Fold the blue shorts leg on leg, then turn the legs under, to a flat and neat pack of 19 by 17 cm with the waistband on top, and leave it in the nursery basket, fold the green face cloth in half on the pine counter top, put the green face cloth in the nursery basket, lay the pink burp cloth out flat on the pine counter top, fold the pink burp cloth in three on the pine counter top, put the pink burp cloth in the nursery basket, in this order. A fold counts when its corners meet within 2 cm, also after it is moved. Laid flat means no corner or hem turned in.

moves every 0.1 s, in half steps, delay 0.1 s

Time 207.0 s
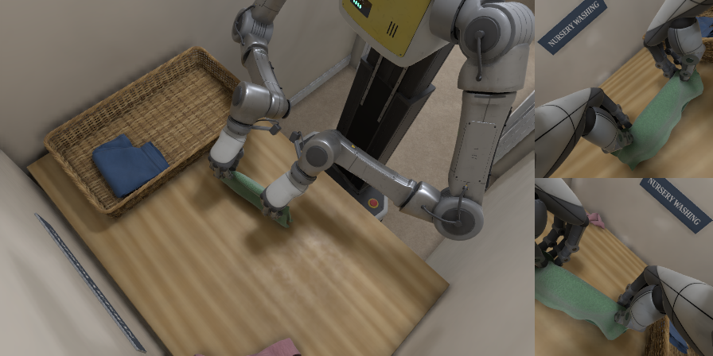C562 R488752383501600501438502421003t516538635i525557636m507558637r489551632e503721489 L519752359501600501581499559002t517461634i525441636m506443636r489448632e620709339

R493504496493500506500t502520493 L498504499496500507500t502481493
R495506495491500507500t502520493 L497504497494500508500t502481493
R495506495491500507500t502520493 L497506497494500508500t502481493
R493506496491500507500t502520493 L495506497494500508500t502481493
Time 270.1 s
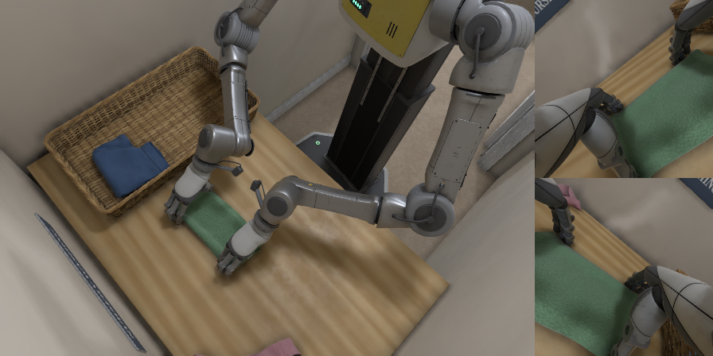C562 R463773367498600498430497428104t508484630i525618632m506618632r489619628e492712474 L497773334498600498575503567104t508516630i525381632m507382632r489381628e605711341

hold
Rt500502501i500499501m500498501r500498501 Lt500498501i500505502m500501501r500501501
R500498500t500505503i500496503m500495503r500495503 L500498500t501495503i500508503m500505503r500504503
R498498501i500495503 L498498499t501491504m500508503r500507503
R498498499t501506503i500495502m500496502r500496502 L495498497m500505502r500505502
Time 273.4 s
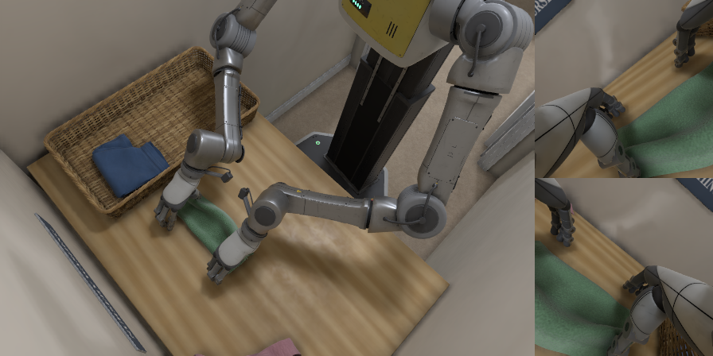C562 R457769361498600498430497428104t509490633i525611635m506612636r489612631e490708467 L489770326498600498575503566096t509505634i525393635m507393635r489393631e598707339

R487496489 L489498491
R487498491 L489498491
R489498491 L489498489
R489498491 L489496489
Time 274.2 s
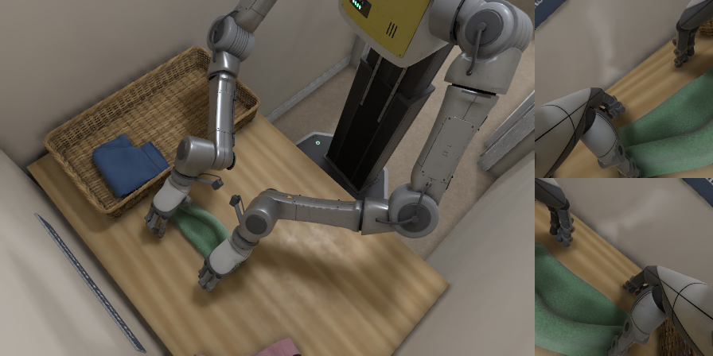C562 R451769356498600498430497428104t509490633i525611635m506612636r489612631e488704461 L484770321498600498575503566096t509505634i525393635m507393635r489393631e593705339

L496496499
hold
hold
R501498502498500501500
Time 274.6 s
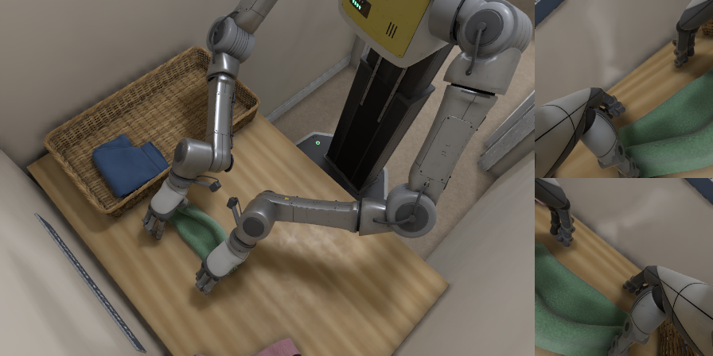C562 R450769354498600498430497428104t509490633i525611635m506612636r489612631e489703459 L483770320498600498575503566096t509505634i525393635m507393635r489393631e591705339

R501498502497500503500 L502498501497500503500
R503496503495500505500 L502498501495500505500
R503496503494500508500 L503498503494500508500
R501496504492500508500 L503498503492500508500
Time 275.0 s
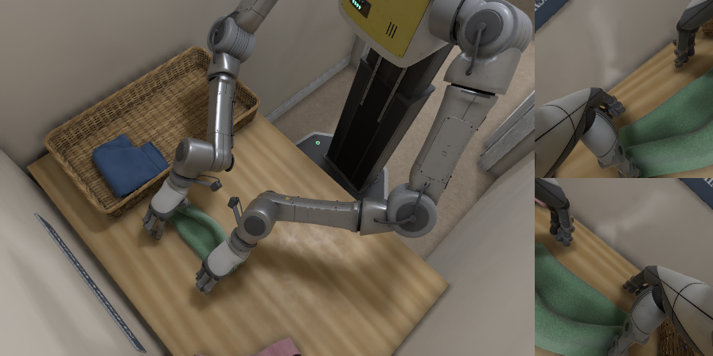C562 R450769354496600496431495428104t509490633i525611635m506612636r489612631e489704460 L483769320496600496575505566096t509505634i525393635m507393635r489393631e592705339

R501498504490500509500 L503498503492500508500
R503498503490500509500 L501496504493500510500
R503496503490500509500 L501498504493500510500
R504496505492500508500 L503498503492500508500
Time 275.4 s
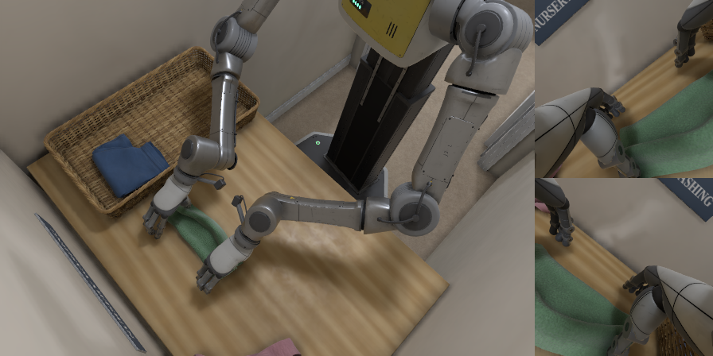C562 R450769354490599490431486429104t509490633i525611635m506612636r489612631e491707463 L483769320489599491574514566096t509505634i525393635m507393635r489393631e595708341

R503498503491500507500 L502498501492500508500
R501498504493500506500 L502498501493500506500
L502500501497500503500t500499500
R501500502 L501498502499500502500
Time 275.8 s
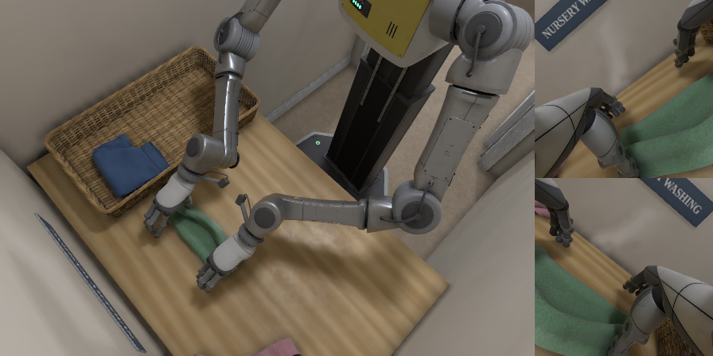C562 R450768355485598485432478430104t509490633i525611635m506612636r489612631e492709466 L483769320484598486573522565096t509505634i525393635m507393635r489393631e597710343

Le495496495
Rt500501500
hold
Rt500503501 Lt500498500i500501500m500501500r500501500
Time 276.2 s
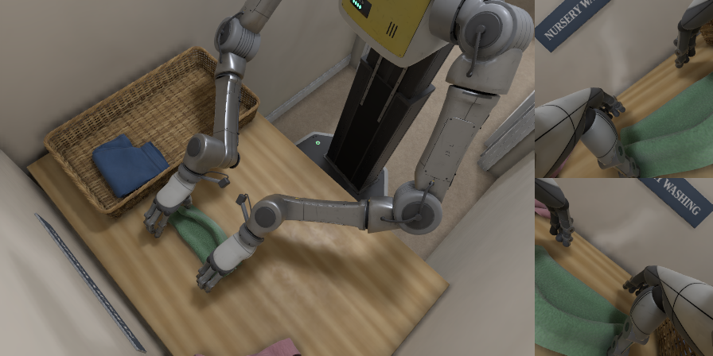C562 R450769355484598484432478430104t509490633i525611635m506612636r489612631e492709466 L483769320483597485573523565096t510505633i525393635m507393635r489393631e597710342

R503498503498500501500t501507501i500497500m500496499r500496500 L503500503t501495500i500505500m500504500r500505500
R504498507497500503500t502510501i500494500m500493499r500493500 L508500506499500502500t501492500i500508500m500508500r500508500
R507500510497500503500t502511501i500492500m500491500r500490500 L510498507497500503500t502490500i500509500m500510500r500510500
R507500510497500503500t502511500i500494499m500490500r500490500e500502508 L510498507497500503500t502489500i500510500m500510500r500510500
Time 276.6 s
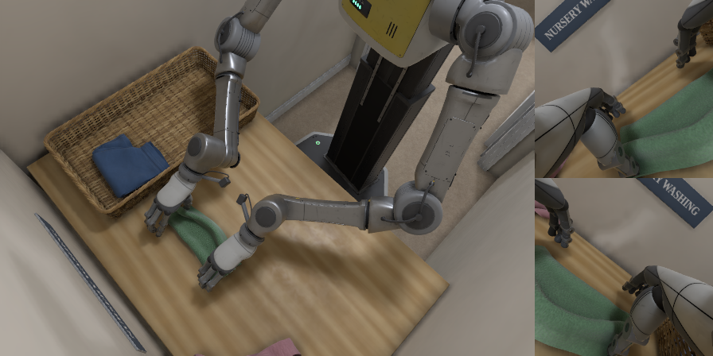C562 R450768355484597484432477430095t510496634i525607637m506608635r489608631e493710467 L483769321483597485573523565086t510500633i525398635m507398635r489398631e598710342

R507500510497500503500t502511500i500493499m500489500r500489500 L508498508497500503500t502489501i500510500m500510500r500510500
R507500510497500503500t502510500i500492500m500489500r500489500 L508500508t502489501i500511500m500511500r500511500
R507500510497500503500t502510500i500490500m500489500r500489500 L510500507499500502500t502489500i500511500m500511500r500511500
R507498510t502510500i500490500m500490500r500490500 L510498507497500503500t502491500i500511500m500511500r500510500
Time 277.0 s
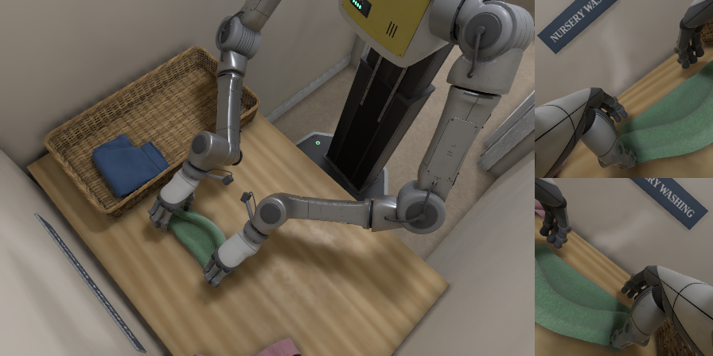C562 R452769357482597482433474431070t512509634i525596636m506594635r489594631e493711470 L485769322481597483572526564059t512487634i525411635m506411635r489411631e601711343

R507500510498500501500t502510500i500489500m500490500r500490500 L510500507t500498500i500505500m500505500r500505500
R507500510t501509500i500490500m500489500r500490500 L508500506t500498500i500503500m500503500r500503500
R507500509t501508500i500489500m500490500r500495500 L508500506t500501500r500502500
R507500509t500502500i500494500m500495500r500495500 L508500506t500495499i500504499m500502499r500505500
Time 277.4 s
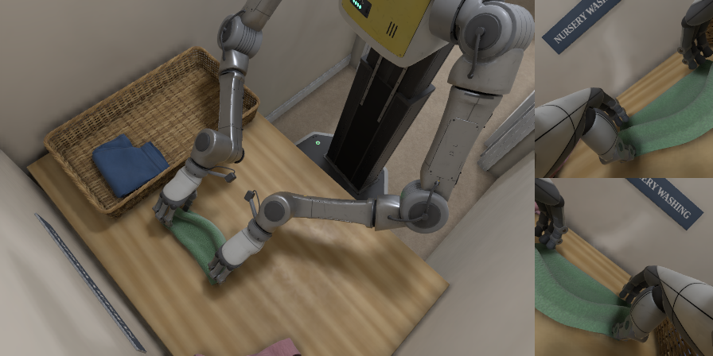C562 R453769359481596480433473431044t514521634i525583636m506581635r489581631e494713472 L487769323480596481572527564043t514480634i525421635m506421635r489420631e603712344

R507500509t500503500i500495500m500497500 L510502507t500499500i500501500m500501500r499500500
R507500510r500494500 L510500507t500498500i500501500r500501500
R507502510t500499500m501500500r500497500 Lt500492499i500504500m500503500r500503500
R507502509t500501500m500501500r500501500 Lt500500501i500499500m500499500r500499500
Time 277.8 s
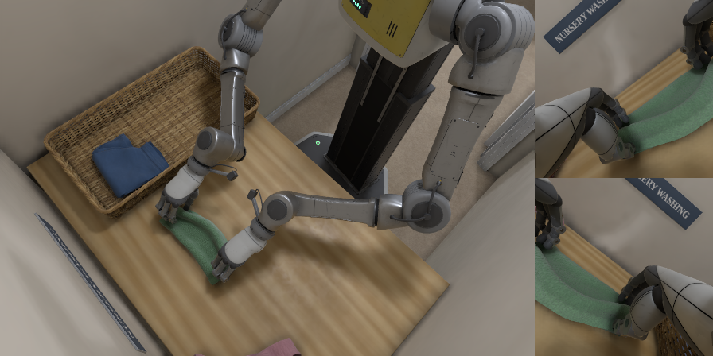C562 R454769360481596480433473431033t514526634i525575636m506575635r489575631e495713474 L489770324480596482572527564038t514477634i525423635m506422635r489423631e605713345

R507500509m500500501r500502500 Lm500499500
R507500509m500499500 Lt499504500
R504500507m500499500
hold
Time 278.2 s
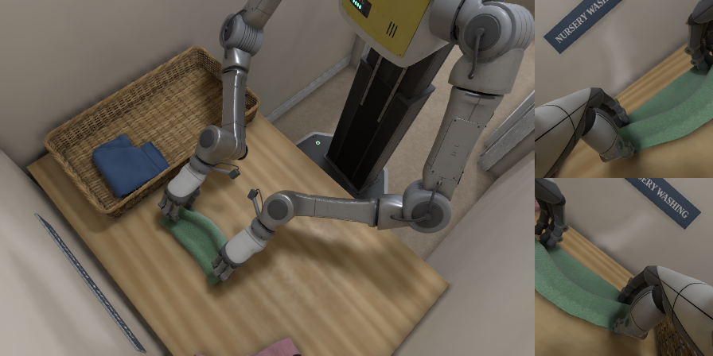C562 R455770362481596480433473431031t515527634i525575636m507575636r489575631e495714476 L489770324480596482572527564037t514475634i525422635m506422635r489422631e605713345

hold
hold
R501500502502500499500 L501500502502500499500
R501500502505500496500 L501500502505500495500t500501501
R498500501506500492500t500499500 L500500500506500492500
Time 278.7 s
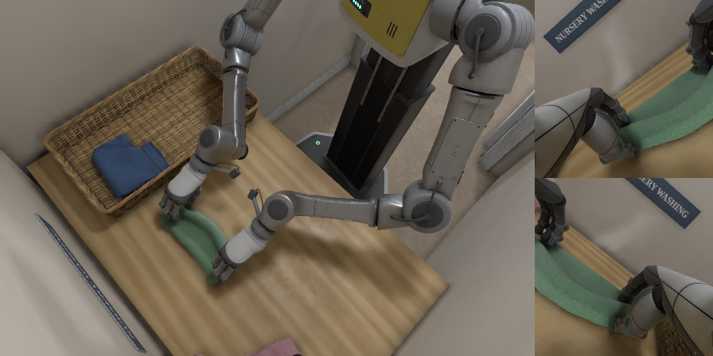C562 R455770362481596481433473431031t515528634i525575636m507574635r489575631e495714476 L489770324480596482572527564038t514476634i525422635m506422635r489422631e605713344

R498502501508500492500 L498502499508500492500
R498502501510500491500t500498500 L498502499510500491500
R498502501510500491500 L498502499509500489500
R498500499510500491500 L498504501507500490500
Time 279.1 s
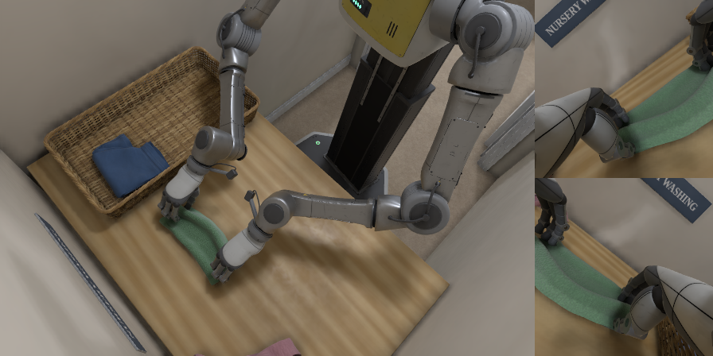C562 R455771362487598487431481430030t515528634i525575636m507574635r489575631e493712473 L489771324486598488573518566038t514476634i525422635m506422635r489422631e602711342

R500502500508500492500 L498504501507500490500t500502500
R500500500506500492500t499497501 L500502500506500492500
R500500500507500494500 L500502500505500495500
L501502502503500497500
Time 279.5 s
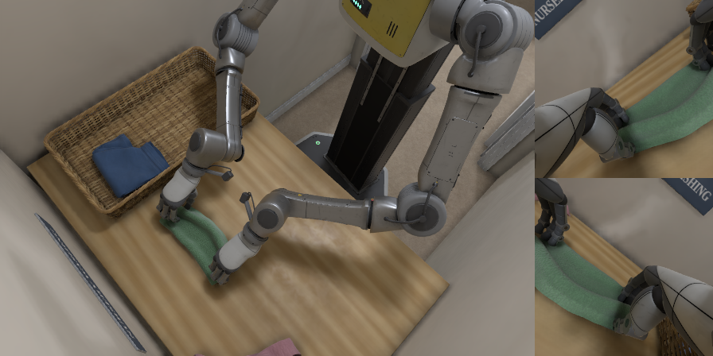C562 R455771362493600493431490429031t515527634i525574636m506574635r489575631e491710470 L489771324493600494574509566038t514476634i525422635m506422635r489422631e599709341

hold
Rm500501500
Rt500499500
Li500494500m500495500r500494500
Ri500500499 Li499492501m500492502r500492501
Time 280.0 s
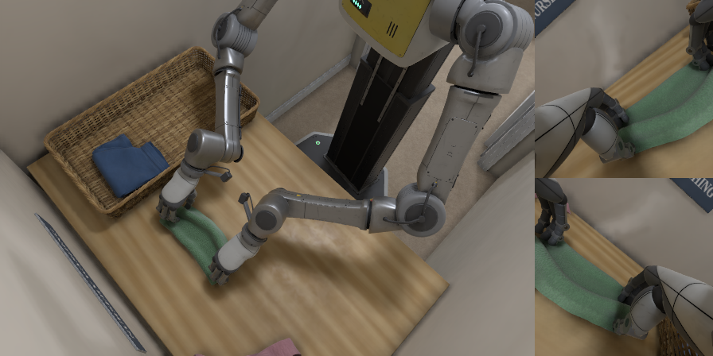C562 R455771362495600495430492429032t514526634i525575636m507575635r489575631e490709469 L489771324494600495574507566039t514477634i525422635m506422635r489421631e598708340

Li499492501r500492501
Li499492500m500492501r500492501
Rt500499500 Li500492500m500492501r500492500
Rt500499500 Li500492500m500492501r500492500
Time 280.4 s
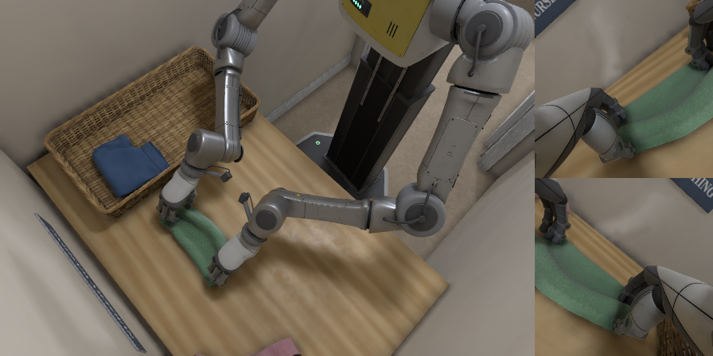C562 R455771362495600495430492429033t515526634i525575635m507575635r489575631e490709469 L489771324494600495574507566049t514477634i524411636m506413636r489410632e598708340

Rt500501500 Li500492500m500492501r500492500
Rt500501500i500500501 Li500492500m500492501r500492500
Li500493499m500492500r500492499
Li501494499m500492500r500492499
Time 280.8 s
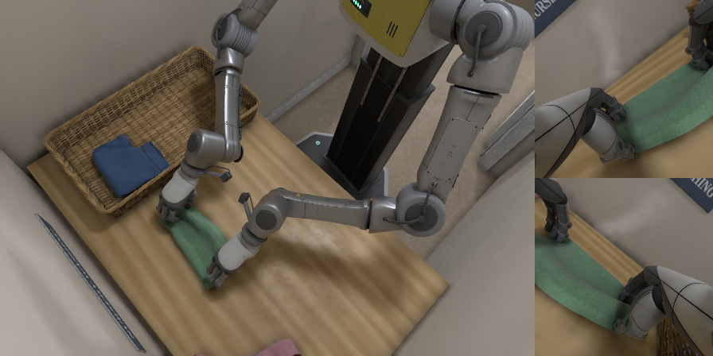C562 R455771362495600495430492429032t515526634i525575635m507575635r489575631e490709469 L489771324494600495574507566059t514477634i524401636m506404637r489400632e598708340

R501500502m500499500 Lm500492500r500492499
Ri500499500 Lm500492500r500492499
Lm500492499r500492498
Ri500504500m500505500r500505500 Lm500492499r500494499
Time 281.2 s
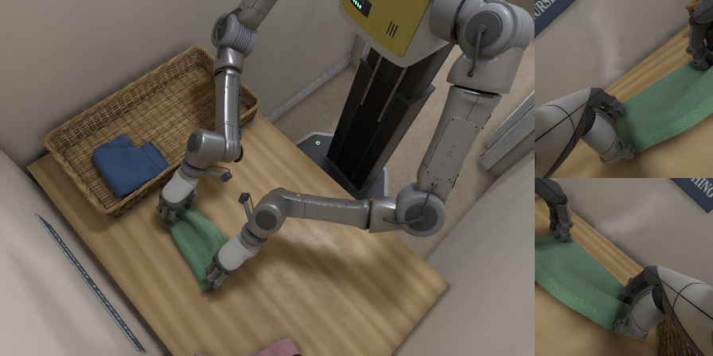C562 R455771362495600495430492429032t515527634i525575636m507575635r489575631e490709469 L489771324494600495574507566065t514477634i525397635m507395637r488389631e598708340

Ri499508501m500506501r500508501 Lm500492499r500496499
Ri498508501m500508502r500508501 Lm500492499r500497500
Ri499508501m500508502r500508501 Lm500492498r500497500
Ri500508500m500508501r500508501 Lm500493498
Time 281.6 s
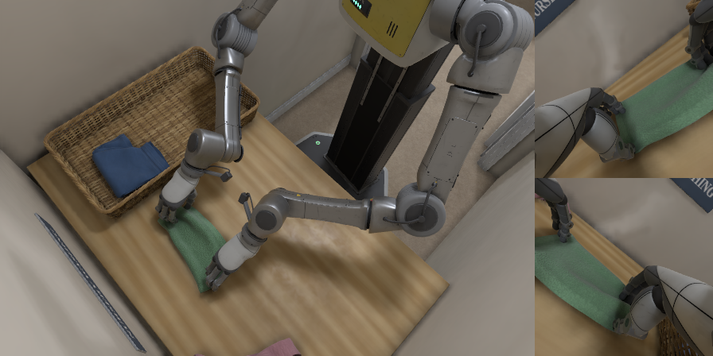C562 R455771362495600495430492429038t515527634i523582637m506581636r489584632e490709469 L489771324495600495574507566070t514477634i525396635m507385636r488383630e598708340

Ri500508500m500508501r500508500 Lr500498500
Ri500508500m500508501r500508500
Rm500508501r500508500
Ri500504500m500508501r500508500
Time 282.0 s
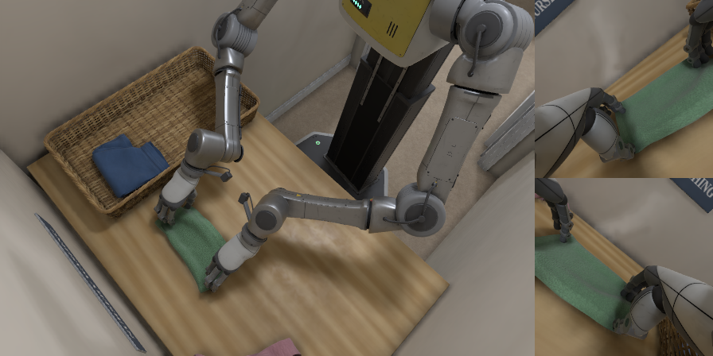C562 R455771362495600495430492429048t515527634i523591637m506590637r489594633e490709469 L489772324495600496574507566073t514477634i525396635m507379634r488380630e598708340

Ri500503500m500508500r500508499
Ri500503500m500508500r500508499
Rm500508500r500508499
Ri500502500m500508500r500507499
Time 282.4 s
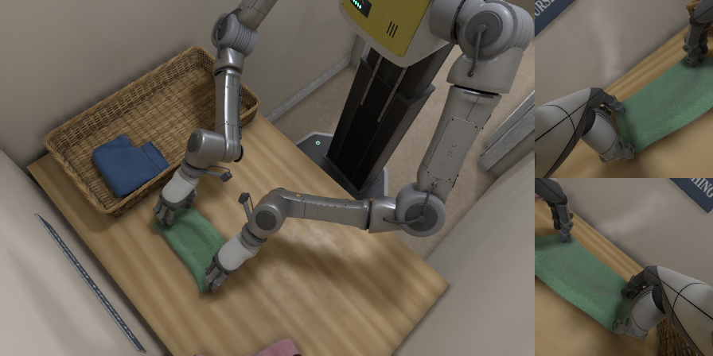C562 R455771362495600495430492429054t515527634i524596637m507599637r489605632e490709469 L489772324495600496574507566073t514477634i525396635m507379634r488380630e598708340

Rm500507499r500505499
Ri500501500m500506499r500504500
Ri500501500m500506499r500503500
Rm500506499
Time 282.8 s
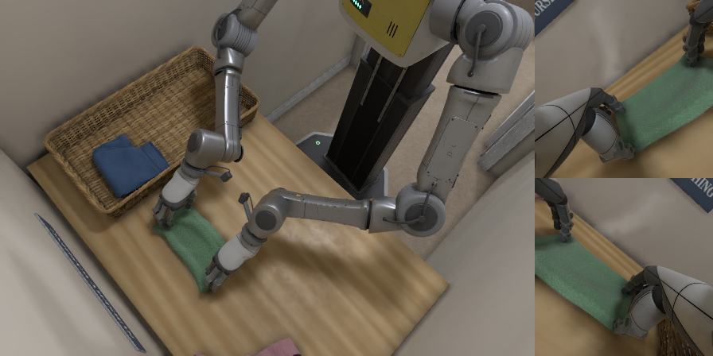C562 R455771362495600495430492429059t515527634i524598637m507606637r489612631e490709469 L489772324495600496574507566073t514477634i525396635m507379634r488380630e598708340

R501494502m500506499e491492496 L502494501
R501486502500500500500i500501500e489490497 L501488502500500500500
R498480501501500498500e491492496 L500482500
R498476501e490492494 L500476500499500498500e492486486
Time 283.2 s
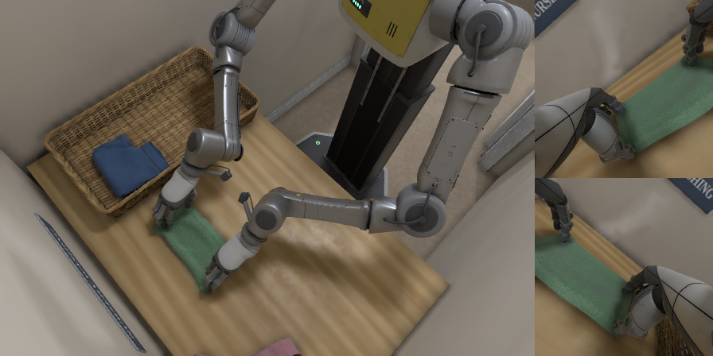C562 R455770362495600495430493429062t515527634i524599637m507612636r489613631e489708470 L488770324495600496574507566074t514478634i525397635m507379634r488380630e598708340

R500474500i500501500 L500472500501500498500
R499474498501500498500 L496472501
R498474494503498497500 L492472500501502498500
R498472486505496496500i500501500 L486474502503504495500
